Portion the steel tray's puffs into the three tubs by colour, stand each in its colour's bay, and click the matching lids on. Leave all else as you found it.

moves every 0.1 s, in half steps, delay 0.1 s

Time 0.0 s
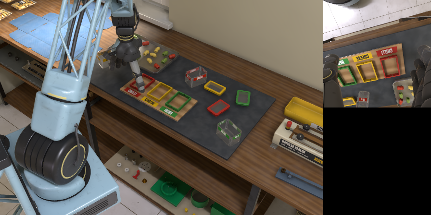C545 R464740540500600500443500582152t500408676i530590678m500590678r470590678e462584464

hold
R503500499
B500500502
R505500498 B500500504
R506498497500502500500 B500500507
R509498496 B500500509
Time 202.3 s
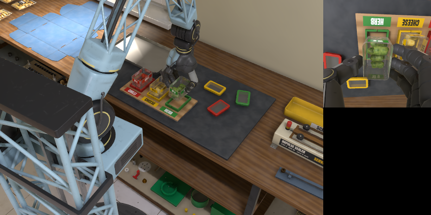C545 R516749536497600509422492561052t500461676i530537678m500536678r470536678e495580478

R501516498
hold
hold
hold
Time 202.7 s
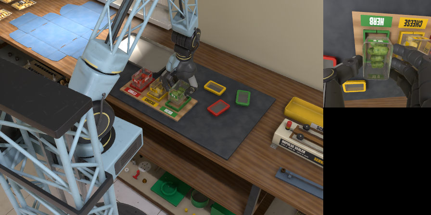C545 R516753536496599512421489560052t500461676i530537678m500536678r470536678e499582478

R498510499501500498500
R498520499
R498518499
R499510497
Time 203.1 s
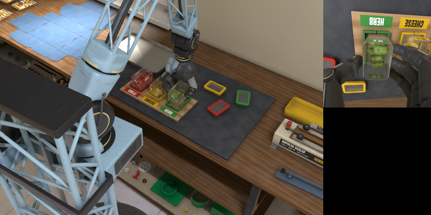C545 R515755536497599513421490560052t500461676i530537678m500536678r470536678e500583479

R500502496
R501500494
R502500492498500499500
R501502494496500498500
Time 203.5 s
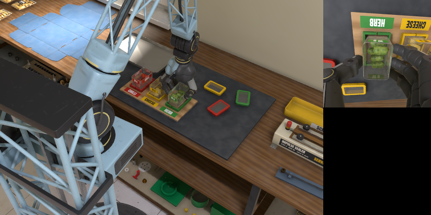C545 R515756535497599512421490560052t500461676i530537678m500536678r470536678e500584480

R497506501492500498500
R496510507487500495500
R497514510485500494500
R497514510485500494500
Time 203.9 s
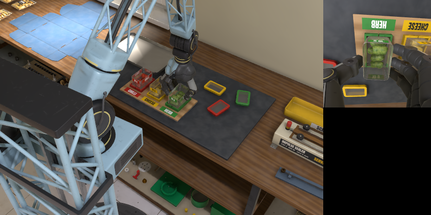C545 R515758535498600507421494561052t500461676i530537678m500536678r470536678e497584485

R499514506
R500512504496500498500
hold
R500504500
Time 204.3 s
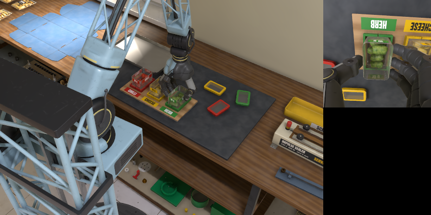C545 R515760536501600501421500561052t500461675i530536678m500536678r470536678e493587492

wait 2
Rt500504500i500498500m500498500r500498500
Rt500501500i500500501m500500501r500500501
Rt500499500i500501500m500501500r500501500
hold
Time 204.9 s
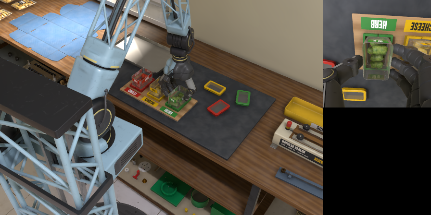C545 R515760536501600501421500561053t500461676i530537678m500537678r470537679e493587493

Rt500499500i500501500m500501500r500501500
Rt500499500i500501500m500502500r500502500
Rt500495500i500504500m500504500r500504500
hold
Rr500503500
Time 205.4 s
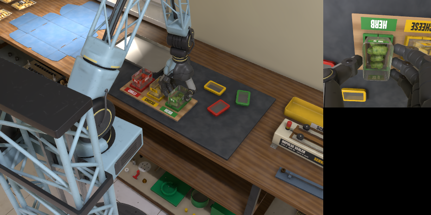C545 R515761536501600501421500561059t500458676i530540678m500540678r470540678e493587493

Rt500498500m500502500r500502500
R500488500t500498500i500503500m500503500r500503500
R502470501t500495500i500506500m500506500r500506500
R511450497499502502500e483472468
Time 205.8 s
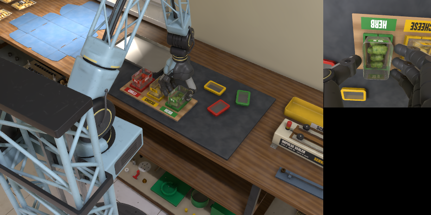C545 R515759536501600501421500561065t500455676i530543678m500543678r470543678e493587492

R528436494499504502500e484468458
R558442490499506502500e502476454
R590464480500510500500e530496461
R614486477500512500500
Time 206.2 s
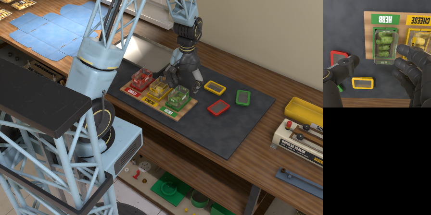C545 R521749535500600500422500563073t500451676i530547678m500547678r470547678e490581484

R622496475500510500500
R617506476500510500500
R606522479500512500500
R581540484500512500500
